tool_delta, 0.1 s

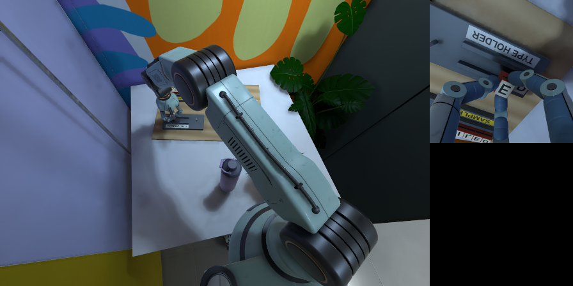R -196 727 517, 4 100 6, -99 3 13, 17, tips 0 -11 145, 17 9 147, -17 9 147. Base. Head -12 63. Camera 1545, 0 89 45, 100 0 0

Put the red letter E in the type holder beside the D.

R499499503499500500485t500507496i483495493m517494492 B500500500
